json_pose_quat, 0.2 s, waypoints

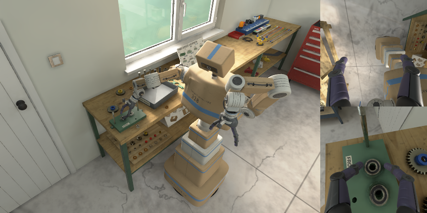R 447 -470 63, 61 -18 -77, -28 -96 0, 50, tips 0 -34 146, 0 33 146. L 329 282 366, 0 0 -100, 0 -100 0, 126, tips 0 75 146, 0 -74 147. Base. Camera 1025 539 1151, -52 -54 -66, -72 69 0
{"right": {"position": [0.447, -0.470, 0.063], "rotation": [0.047, 0.931, -0.135, 0.336], "gripper": 0.050, "thumb": [0.000, -0.034, 0.146], "index": [0.000, 0.033, 0.146]}, "left": {"position": [0.329, 0.282, 0.366], "rotation": [0.000, 1.000, 0.000, -0.001], "gripper": 0.126, "thumb": [0.000, 0.075, 0.146], "index": [0.000, -0.074, 0.147]}, "base": [0.000, 0.000, 0.000]}

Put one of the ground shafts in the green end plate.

{"right": {"position": [0.426, -0.485, 0.079], "rotation": [0.040, 0.935, -0.147, 0.320], "gripper": 0.040, "thumb": [0.000, -0.029, 0.145], "index": [0.000, 0.028, 0.146]}}
